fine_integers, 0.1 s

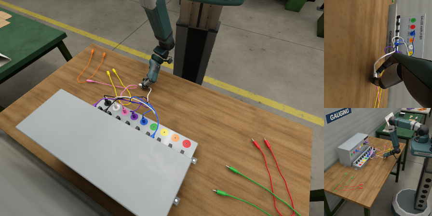R 446 -158 834, 26 -63 -73, 92 38 0, 1, tips 16 37 124, 15 61 126, 6 44 71. Camera 929 135 1447, -51 -20 -83, -35 94 -1
44644,-15753,83383,13719,20479,-5325,71,1616,3664,12398,1527,6115,12628,646,4355,7070

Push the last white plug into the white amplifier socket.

44509,-15680,83069,11941,19648,-5787,0,1569,3852,12355,1641,5391,12432,639,4332,7119
